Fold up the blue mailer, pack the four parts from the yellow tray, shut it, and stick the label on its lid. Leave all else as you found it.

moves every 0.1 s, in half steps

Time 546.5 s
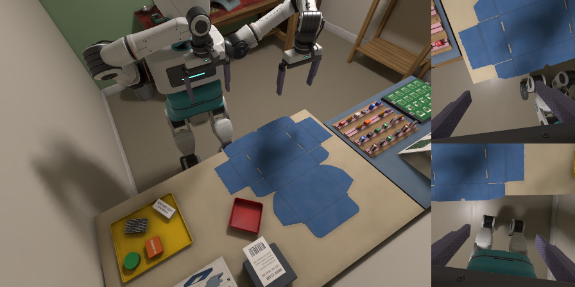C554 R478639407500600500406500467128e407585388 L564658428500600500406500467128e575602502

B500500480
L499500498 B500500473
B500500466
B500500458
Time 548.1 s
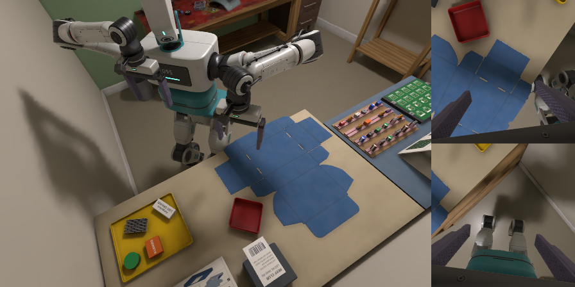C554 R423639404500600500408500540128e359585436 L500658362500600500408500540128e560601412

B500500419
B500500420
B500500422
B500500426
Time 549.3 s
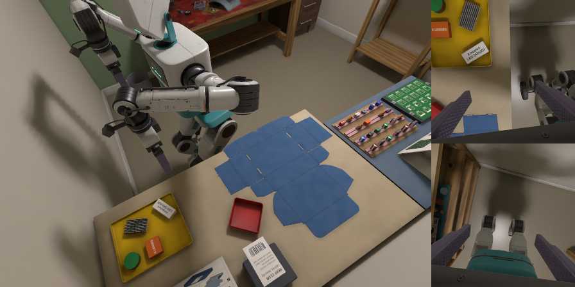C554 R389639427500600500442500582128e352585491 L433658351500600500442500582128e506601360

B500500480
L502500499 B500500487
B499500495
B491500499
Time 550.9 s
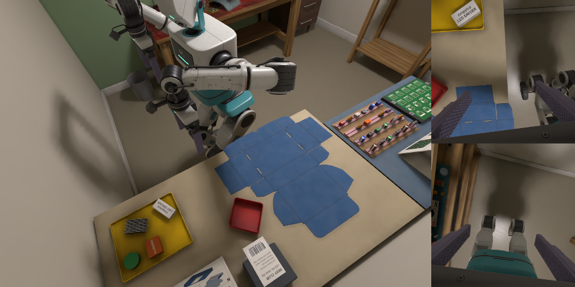C554 R417639446500600500443500582128e381584512 L461658370500600500443500582128e533602378

R502500499 B499500530
L502500499 B499500536
B500500542
B500500549
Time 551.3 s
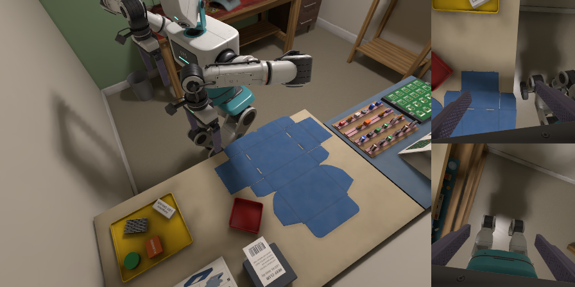C554 R423639440500600500434500575128e380584502 L475658369500600500434500575128e546602384

B500500555
B500500559
L503500501 B500500564
B500500569
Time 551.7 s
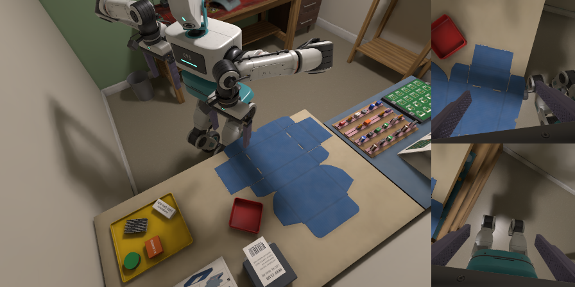C554 R435639431500600500421500562128e380584484 L499658371500600500421500562128e565602399

R502500499 B500500573
B500500575
B500500578
B500500581
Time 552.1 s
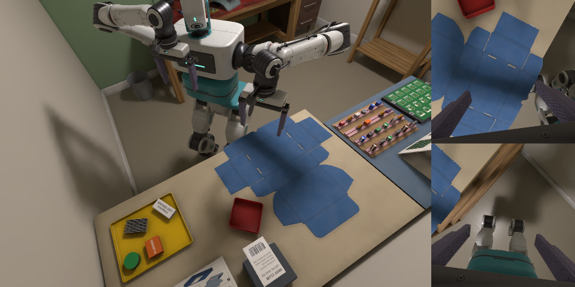C554 R451639423500600500409500542128e386584463 L527658380500600500409500542128e584603421

B500500583
B500500583
B500500584
B500500584
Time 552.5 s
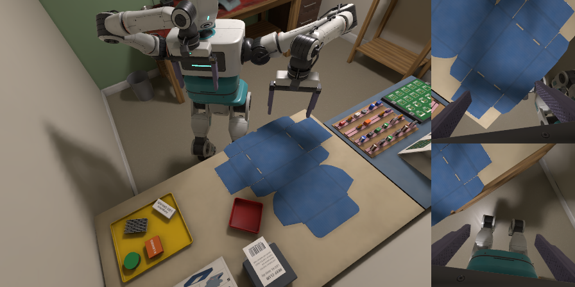C554 R467639419500600500402500521128e397584441 L551658394500600500402500521128e599603451

B500500583
B500500581
B500500579
B500500577
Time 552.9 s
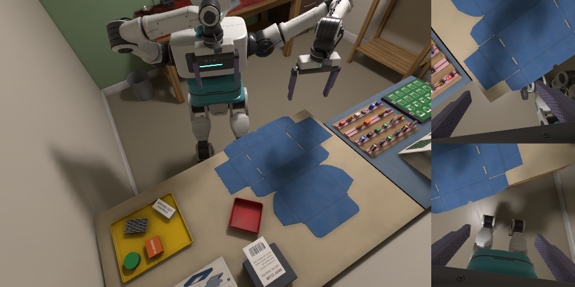C554 R489639420500600500400500493128e412584423 L576658419500600500400500493128e606603483

B500500574
B500500570
B500500566
B500500562
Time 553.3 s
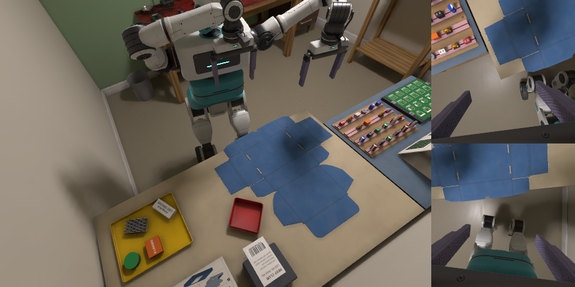C554 R502639423500600500403500474128e429584411 L589658439500600500403500474128e606603511

B500500556
B500500550
L499500498 B500500545
B500500539
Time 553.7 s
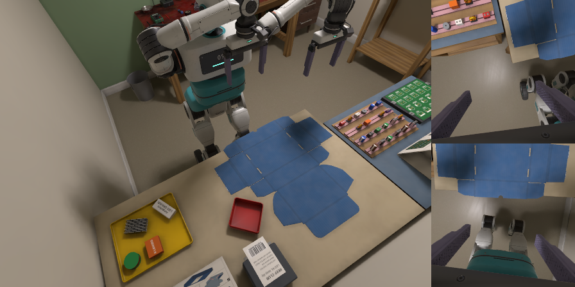C554 R514639429500600500409500458128e443584405 L597658459500600500409500458128e602602531

R499500498 B500500532
B500500525
B500500519
L499500498 B500500512
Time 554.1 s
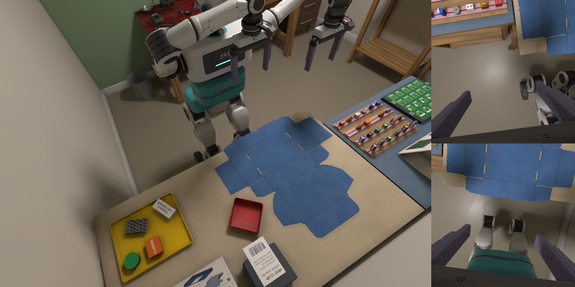C554 R519639432500600500412500452128e450585402 L599658467500600500412500452128e598602541

hold
hold
hold
hold
hold
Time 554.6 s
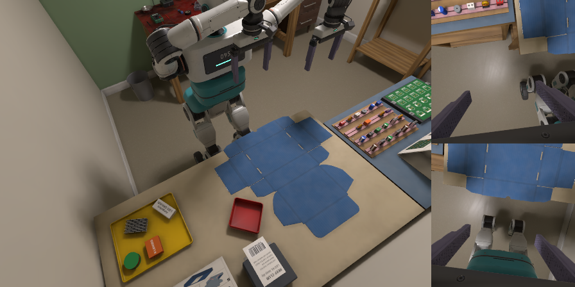C554 R519639432500600500412500452128e451585402 L599658467500600500413500452128e598602542

R501526455500500500492 L500500500500500500477
R502550411501500497483 L500500500500500500460
R501562394 L499500498500500500460
R501560395501500497475e474544459 L500500500500500500460
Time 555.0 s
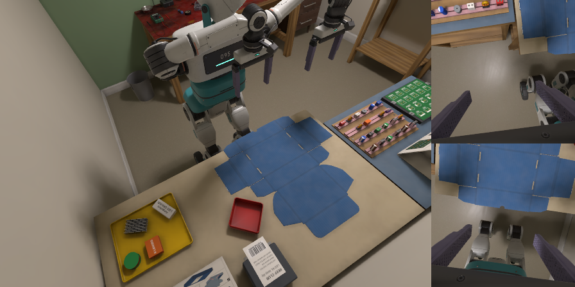C554 R519648416501600501413501452112e447592394 L599658467500600500413500451128e598602542

R502558397e477542466
R501558395501498497491e481542469 L500500500500500500460
R503560395 L499500498500500500470
R504560396499500498491
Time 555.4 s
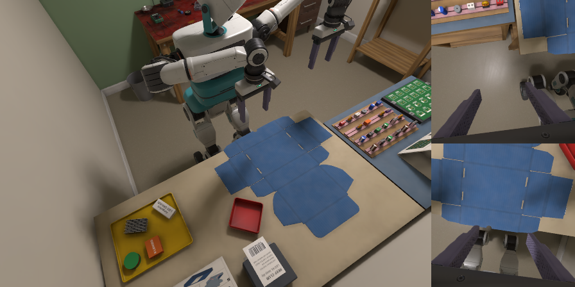C554 R520660394503600502413504451094e443602387 L599658467500600500413500451078e598602542

R502560397499500498500
R502558397500500496492
R501560395
R503560395499500498491
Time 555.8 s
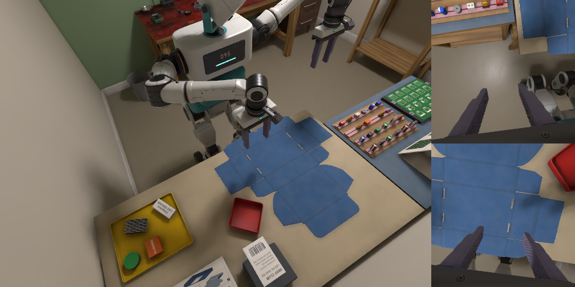C554 R520674371504600503413506451077e443612383 L599658467500600500413500451060e598602542

R504558396499500498500
R504558396498500496492
R504558396498500496500
R505554403
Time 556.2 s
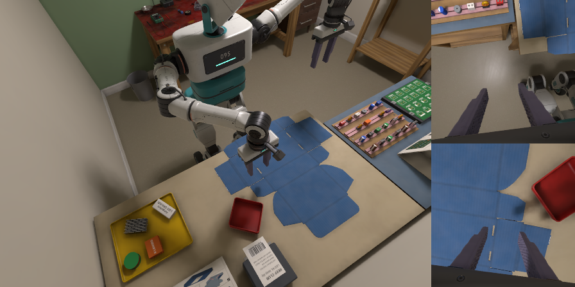C554 R520687348506600504413507451060e450622381 L599658467500600500413500451060e598602542

R505534440499500498500
R503510479
hold
hold
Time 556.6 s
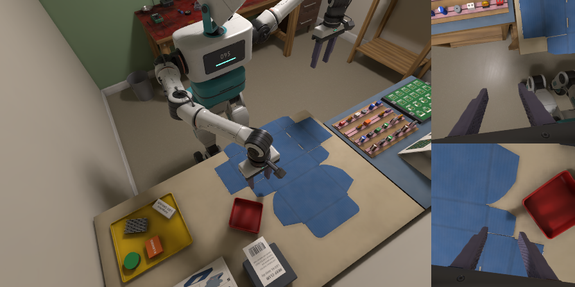C554 R520691341507600504413508451060e456626383 L599658467500600500413500451060e598602542

R503500501
hold
hold
L504502498
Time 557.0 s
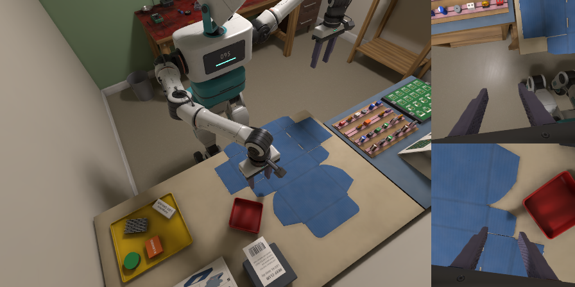C554 R521691341507600504413508451060e456626382 L599658467500600500413500451060e598602542

L510506493496498500500
L516508488492496497500
L523512483488494497500e502512510
L530516479486492498500e502514513
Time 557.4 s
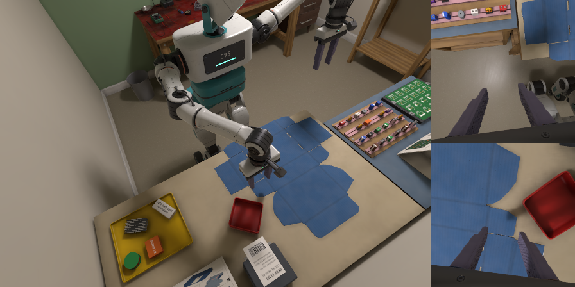C554 R521691341507600504413508451060e456626382 L602660465501600494414498449060e599604543

L536520474483492497500e504522514
R500500500 L541522470480492496500e506528513
L547524464478490495500e507532514
L553526462475490494500e508536516
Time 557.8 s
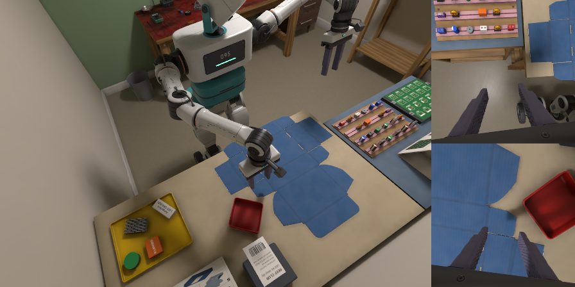C554 R521691341507600504413508451060e456626382 L611665458504598480417492444060e600610546

L557530457474490492500e510542515
L559532452471492490500e509546514
L559534448469492490500e510552511
L558532444468494489500e511556508
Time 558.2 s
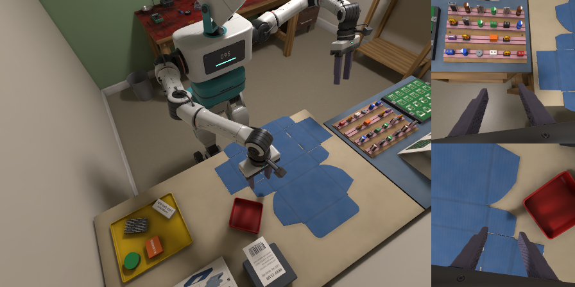C554 R521691341507600504413508451060e456626382 L624672448512591461421485441060e602619548

L554534437467496487500e511558504
L546534429466498485500e512562497
L538532422465502486500e512560492
L525528413464506484500
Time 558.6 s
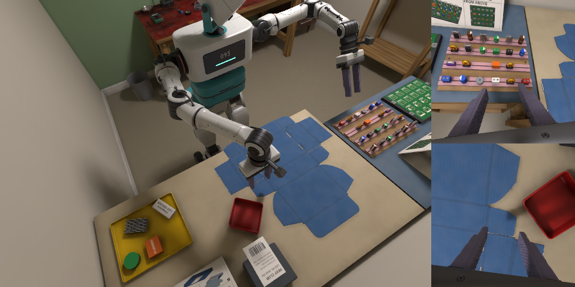C554 R521691341507600504413508451060e456626382 L634679434520577440419478445060e605633547

L508524405463512482500
L487520398463516482500e511556473
L464512391460522481500e510554464
L444494381459530473500e510554455
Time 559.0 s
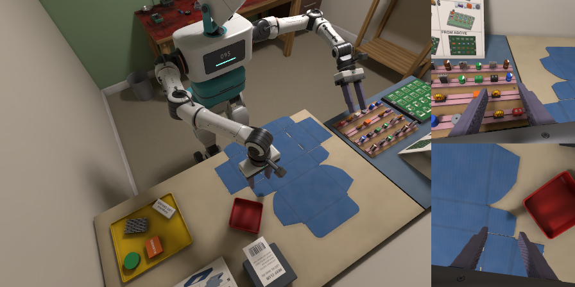C554 R521691341507600504413508451060e456626382 L632683412520555419411476462060e607646541

L431476378457538456500e509554445
L436438380452546427500e508548437
L447414392455546400500e506540433
L457404410458540383500
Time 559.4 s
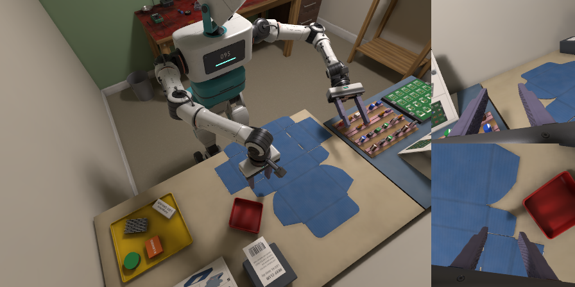C554 R521691341507600504413508451060e456626382 L619672386508518402402519495060e609657527

L453406425459534376500
L441414437460528373500
L424430447460524373500
L410446454460524373500e498508435
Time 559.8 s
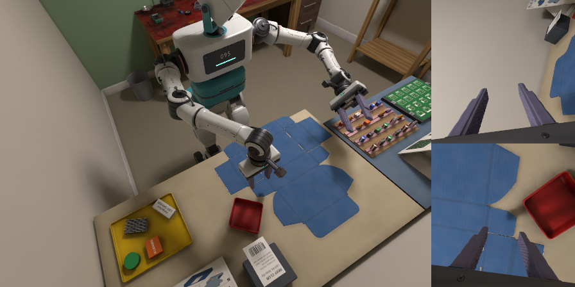C554 R521691341507600504413508451060e456626382 L606654372487489401458591496060e609661513

L400464461458526374500e498496435
L392482469457528376500e495492434
L388506478456528379500e493490435
L390524483456530379500
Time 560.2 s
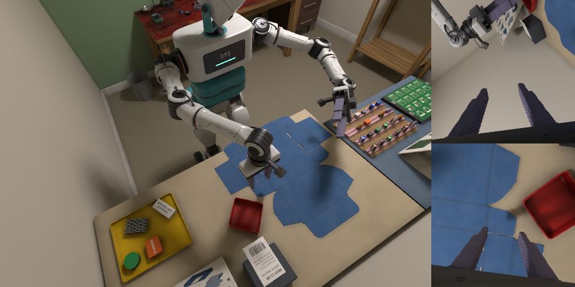C554 R521691341507600504413508451060e456626382 L582650365454486412543583464060e608659499

L398542491456534384500
L410558496458540387500
L426572502460542393500
L443576507462546396500
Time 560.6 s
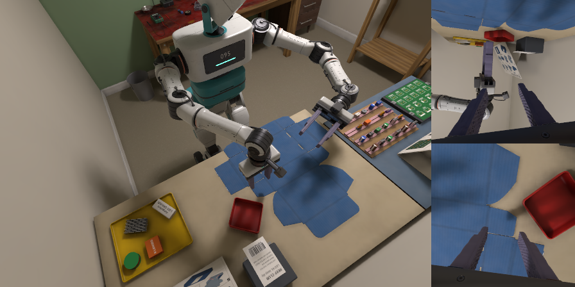C554 R521691341507600504413508451060e456626382 L563662364429512431570511430060e605656485

L462582513465550402500
L483582515470550408500
L501578517475552414500
L517570521479552419500
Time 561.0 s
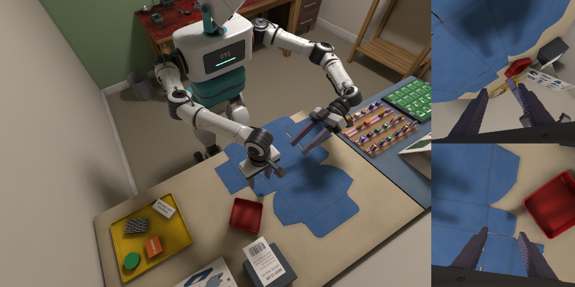C554 R521691341507600504413508451060e456626382 L558680367428550452526455414060e601650474

L530562521485552425500
L543552522490552432500
L552540522494548436500
L555528523498544444500
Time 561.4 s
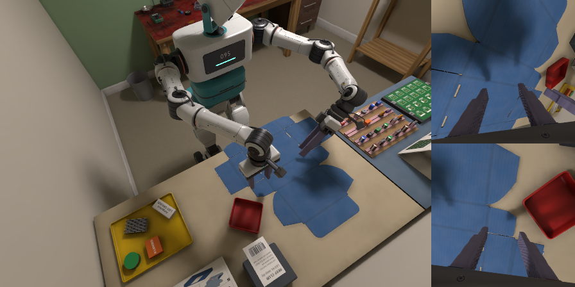C554 R521691341507600504413508451060e456626382 L567691372447580471466449421060e597642466

Re500500500 L557518522502542448500e480474472
L558510519505538454500
L555504518505534460500
L551498518508530465500
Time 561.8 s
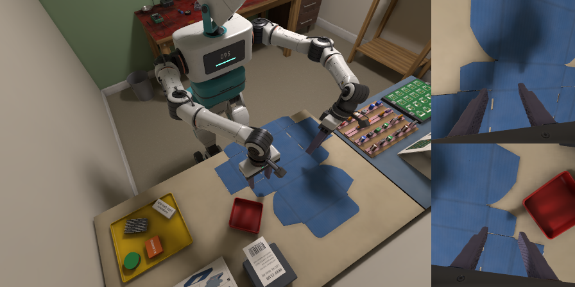C554 R521691341507600504413508451060e456626382 L579694376471595485430469436060e593636461

L545492516508524470500
L539490512506520475500e489488485
L533490513507516481500e490494487
L525492510507512486500
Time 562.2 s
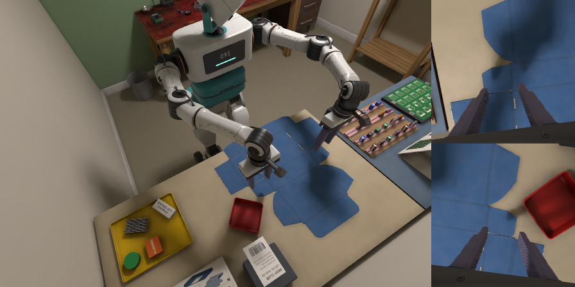C554 R521691341507600504413508451060e456626382 L588692380488599493416486447060e590633459

L517494508506508488500
L508496503503506492500
L505498502501502497500
hold
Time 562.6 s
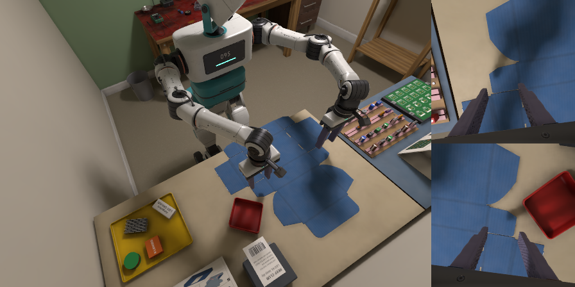C554 R521691341507600504413508451060e456626383 L591691380493600496413492451060e589631458

L500500500
hold
hold
hold
R500544500 L500544500
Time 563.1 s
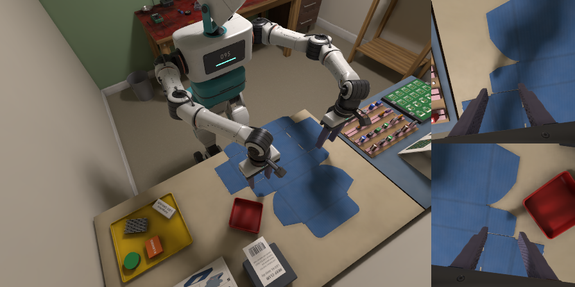C554 R521692341507600504413508451060e456626382 L590692380493600496413492451060e589631458

R500584500 L499584498
R500582500 L499582498
R499548498 L500550500
R498520501 L501522502
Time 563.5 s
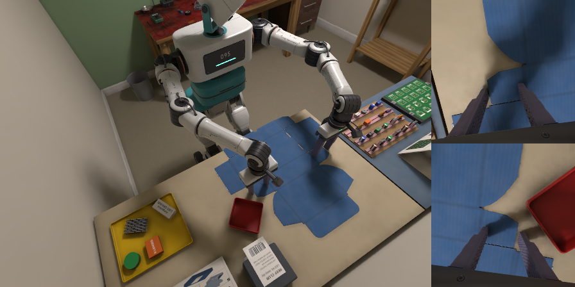C554 R521706341507600504413508451060e455633382 L590706380493600496413492451060e590639458

hold
R500504500 L500506500
hold
hold
R508506503 L494506496
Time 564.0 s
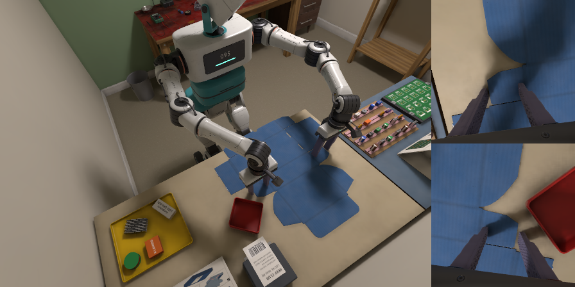C554 R521706341506600504413507451060e455633382 L590706380494600496413493451060e589639458

R513504505 L489506492
R514496507 L488498493
R509488505 L488488493
R507476506 L490476494
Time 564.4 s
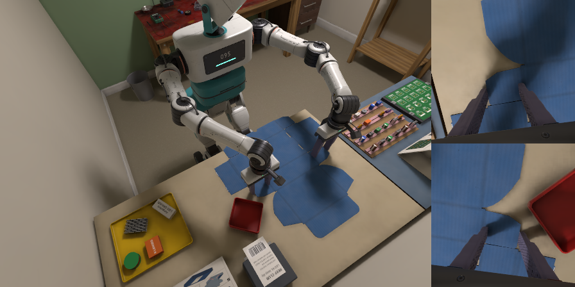C554 R522705341506600503413507451061e457633382 L590705380494600497414493450061e589638457

R511466508 L488466493
R516462510 L482462491
R521462512 L479462488
R527462516 L471462485
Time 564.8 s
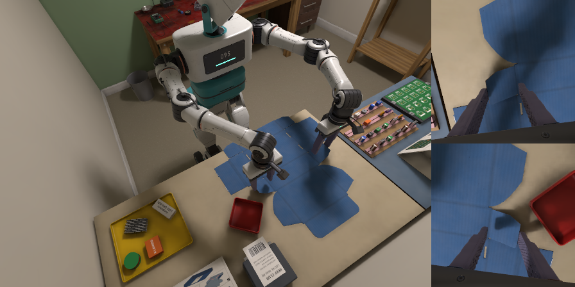C554 R524697342506600503413506451061e458630383 L587697378494600497414494450061e587635456

R536462520 L464462480
R546466527 L455468475497502504500
R552476531504498494491 L446476470496502506491
R555490532506498488500 L443488467494502512500
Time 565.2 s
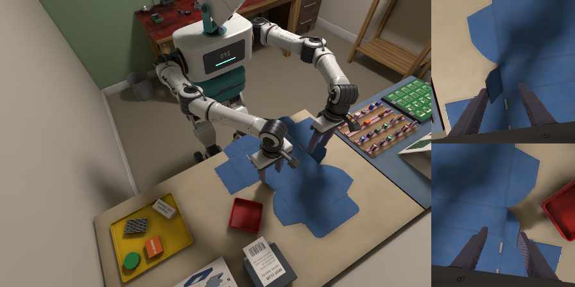C554 R532689347507600504413508451061e465626387 L579689374493600495413492451061e582631452

R552504531510500484475 L445504468491500518475
R548522526514500478500 L454520473489500523500
R539532521517498474495e474520483 L463536478486500527480
R530544517517500474500 L467546482485500529500
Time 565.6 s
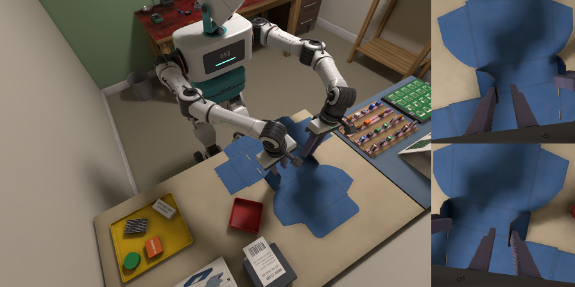C554 R541692352523597513416526452030e465628386 L570692368478597487416474452030e582633451

R532546516518500472500 L469548481485500529500
R528542518516500473500 L473542484484500527500
R519544511513500476500 L479544488485500525500
R512534507 L488536493493500512500
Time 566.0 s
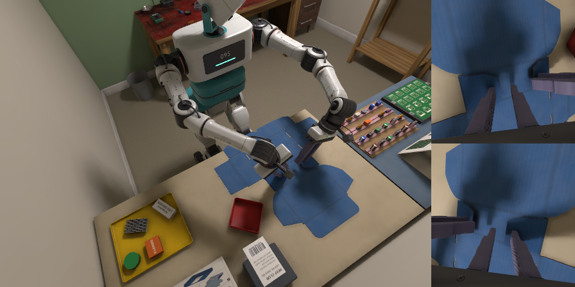C554 R546701355540589523423546456030e458637383 L565702366460589477423454456030e587644456

R504514500499500503500 L496514497501500497500
R490480494491500518500 L512480506511500481500
R475444485484500527504 L527446514518500472504
R458420476481500531500 L542420524518500467500
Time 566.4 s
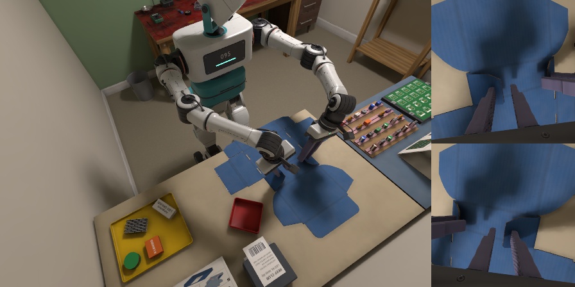C554 R543694353527595515417531453030e462633384 L568694367474595485417470453030e584639453

R448424478481500531521 L545424534517500470521
R445454500488500521500 L531452547513500481500
R443482525494500512500 L505480562506500490500
R435496535496500506522 L502498574504500494521
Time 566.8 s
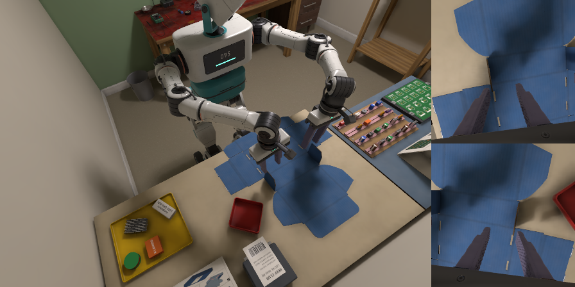C554 R531685354514599507414515451061e456623383 L573685379487599492414485451061e588630456

R423504534498500505500 L511504583504500494500
R411514522499500507527 L526514587504500494528
R401526507498500510500 L542526589506500495500
R397532498496500511533e415498494 L555534589508500494533
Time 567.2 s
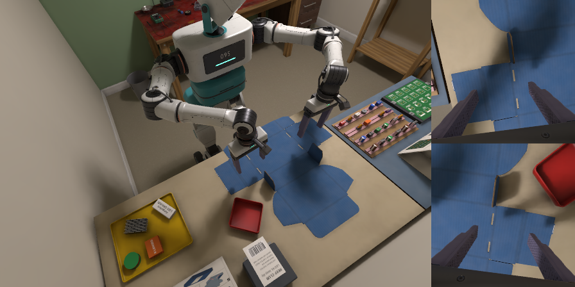C554 R511689358508600504413509451109e436621379 L580689398493600495414491450109e601632472

R394534495496500511500e417502497 L559536587507500492500
R414526496497500508500e438502500 L547528571506502493500
R457514498 L522512536
L507504510
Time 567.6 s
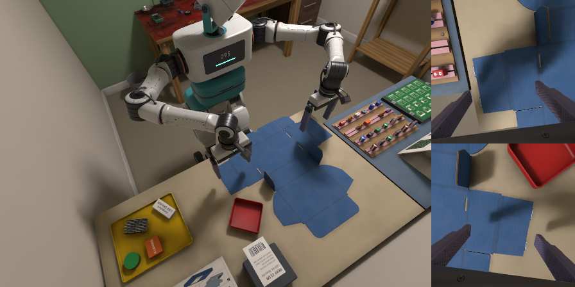C554 R497694357504600501413504451126e423621379 L588694409496600497413496451126e607634484

hold
L500500500
R500518500 L497516499
R500552500 L499552498
